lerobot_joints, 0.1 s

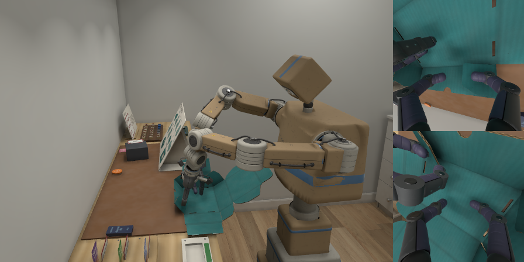R joints 113 5 -128 77 -32 32 -111, 467 -27 35, 1 40 -92, 30 -87 -38, 44, tips 0 -31 146, 0 30 146. L joints 96 5 -91 57 -70 9 42, 525 34 47, 17 -36 -92, 25 92 -31, 44, tips 0 30 130, 0 -30 130. Torso joints 463. Base. Camera 560 1185 693, -7 -95 -30, -100 8 -3
{"right_j1.pos": 112.7, "right_j2.pos": 5.2, "right_j3.pos": -127.6, "right_j4.pos": 77.3, "right_j5.pos": -32.3, "right_j6.pos": 31.6, "right_j7.pos": -111.3, "right_grip.pos": 35, "right_thumb_x.pos": 0.0, "right_thumb_y.pos": -30.9, "right_thumb_z.pos": 146.1, "right_index_x.pos": 0.0, "right_index_y.pos": 30.2, "right_index_z.pos": 146.4, "left_j1.pos": 96.4, "left_j2.pos": 4.6, "left_j3.pos": -90.5, "left_j4.pos": 56.6, "left_j5.pos": -69.5, "left_j6.pos": 8.5, "left_j7.pos": 41.7, "left_grip.pos": 35, "left_thumb_x.pos": 0.0, "left_thumb_y.pos": 30.4, "left_thumb_z.pos": 129.5, "left_index_x.pos": 0.0, "left_index_y.pos": -29.9, "left_index_z.pos": 130.2, "t1.pos": 462.7, "forward.pos": 0.0, "left.pos": 0.0, "turn_left.pos": 0.0}

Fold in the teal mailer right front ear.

{"right_j1.pos": 111.6, "right_j2.pos": 5.5, "right_j3.pos": -127.9, "right_j4.pos": 77.1, "right_j5.pos": -31.7, "right_j6.pos": 31.2, "right_j7.pos": -111.8, "right_grip.pos": 57, "right_thumb_x.pos": 0.0, "right_thumb_y.pos": -31.1, "right_thumb_z.pos": 146.2, "right_index_x.pos": 0.0, "right_index_y.pos": 56.8, "right_index_z.pos": 148.4, "left_j1.pos": 96.2, "left_j2.pos": 2.5, "left_j3.pos": -91.6, "left_j4.pos": 52.8, "left_j5.pos": -68.3, "left_j6.pos": 9.4, "left_j7.pos": 40.1, "left_grip.pos": 35, "left_thumb_x.pos": 0.0, "left_thumb_y.pos": 30.2, "left_thumb_z.pos": 129.5, "left_index_x.pos": 0.0, "left_index_y.pos": -30.8, "left_index_z.pos": 130.1, "t1.pos": 462.2, "forward.pos": 0.1, "left.pos": -0.1, "turn_left.pos": 0.0}
